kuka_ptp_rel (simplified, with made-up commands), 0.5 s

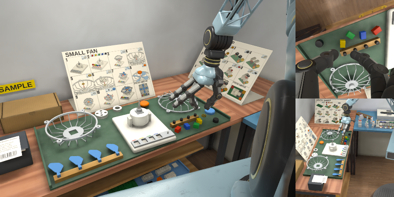R joints 42 47 23 103 -20 36 -89, 672 -253 101, 2 9 -100, 17 98 9, 26, tips 0 -27 176, 30 124 157, 0 23 178, -30 124 157. Torso joints 571. Camera -49 235 566, 84 -29 -46, -32 -95 1

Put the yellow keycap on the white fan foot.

PTP_REL {A1 -0.29, A2 0.88, A3 -0.44, A4 -0.06, A5 -0.34, A6 -0.85, A7 0.16}
GRIP(27.0)
